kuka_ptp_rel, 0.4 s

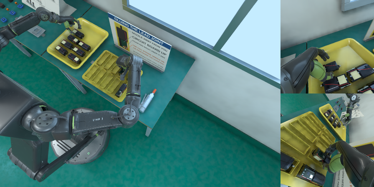R joints 70 48 -75 81 106 -61 -70, 541 -202 866, 20 -1 -98, 1 100 0, 27, tips 15 25 124, 24 67 125, 6 66 125, -10 42 56, -22 42 51. L joints 52 50 -51 80 73 -50 26, 602 266 862, -1 -43 -91, -100 1 1, 48, tips 15 -15 124, 23 -79 125, 6 -78 125, -10 -40 66, -21 -39 60. Torso joints 393. Base. Camera 145 -580 1797, 30 20 -93, 55 -84 0

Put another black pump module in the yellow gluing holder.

R: PTP_REL {A1 -0.25, A2 -0.04, A3 0.18, A4 -0.16, A5 0.26, A6 0.16, A7 -0.32}
R: GRIP(12.0)
R: SET_thumb({thumb_x -1.7, thumb_y 0.2, thumb_z 0.0})
L: PTP_REL {A1 -0.17, A2 -0.27, A3 -0.04, A4 -0.57, A5 0.07, A6 0.32, A7 -0.46}
L: GRIP(48.1)
